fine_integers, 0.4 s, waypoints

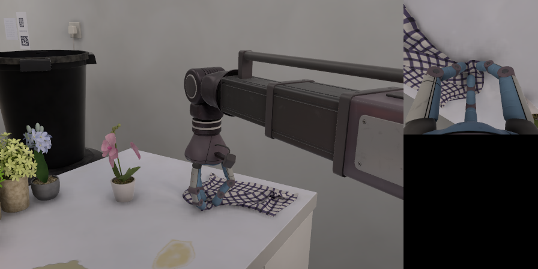R 688 209 995, -1 0 -100, 23 97 -1, 23, tips 0 -19 146, 18 10 146, -16 10 146. Camera -77 369 1367, 94 -18 -28, -19 -98 0
68794,20888,99495,-3577,-31125,75,2293,0,-1887,14645,1778,990,14622,-1643,988,14625

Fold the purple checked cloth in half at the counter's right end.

69529,21181,99481,-3603,-31153,112,1056,0,-1162,14630,1258,715,14617,-1091,661,14609
